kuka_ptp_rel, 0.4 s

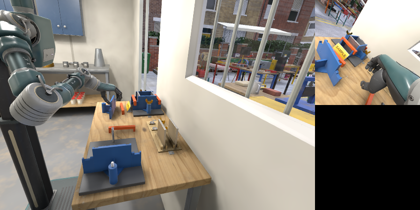R joints 36 48 -78 136 -5 -68 68, 404 -14 151, 28 13 -95, 88 37 31, 40, tips 15 20 124, 21 75 125, 4 74 125, -13 75 121, -28 77 109. Torso joints 827. Base. Camera 437 -885 478, 24 89 -38, 97 -24 6

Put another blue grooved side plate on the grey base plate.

PTP_REL {A1 -1.30, A2 -27.16, A3 4.03, A4 -12.32, A5 2.82, A6 -24.43, A7 10.22}
GRIP(39.7)
SET_torso({t1 1.6})
